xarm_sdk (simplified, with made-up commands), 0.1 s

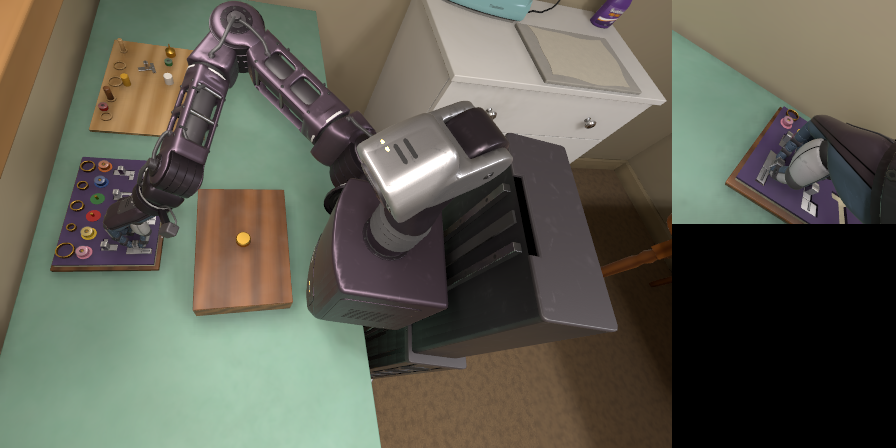R 451 -30 837, -4 19 -98, 98 17 0, 1, tips 13 28 105, 13 48 106, 5 37 62, -8 34 55, -18 33 50. Base. Camera 195 201 1490, -16 -47 -87, -97 -9 23
arm.set_servo_cartesian([450.7, -30.0, 837.0, -179.9, -11.3, 100.0])
arm.set_gripper_position(15)
arm.move_thumb(12.7, 28.4, 104.5)
arm.move_index(13.3, 48.2, 105.5)
arm.move_middle(4.8, 36.6, 62.0)
arm.move_ring(-7.9, 33.7, 55.2)
arm.move_little(-18.1, 33.2, 50.1)
base.move(0.0, 0.0, 0.0)

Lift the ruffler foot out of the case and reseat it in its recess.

arm.set_servo_cartesian([450.6, -30.4, 840.5, -179.9, -11.4, 99.9])
arm.set_gripper_position(0)
arm.move_thumb(12.7, 33.4, 103.5)
arm.move_index(13.3, 44.7, 104.3)
arm.move_middle(4.8, 36.6, 60.1)
arm.move_ring(-7.9, 33.7, 53.3)
arm.move_little(-18.1, 33.2, 48.2)
base.move(-0.1, -0.1, 0.0)
